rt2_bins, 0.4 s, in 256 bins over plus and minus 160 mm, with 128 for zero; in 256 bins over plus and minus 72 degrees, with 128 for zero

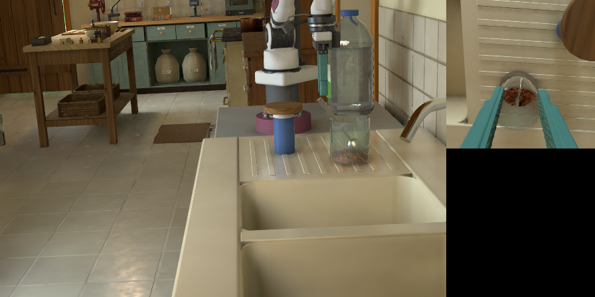R 370 -270 1047, 0 0 -100, -69 73 0, 40. Camera 1400 -1573 1329, -71 66 -25, 69 72 -5

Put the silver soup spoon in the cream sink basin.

0 128 128 107 128 128 127 172
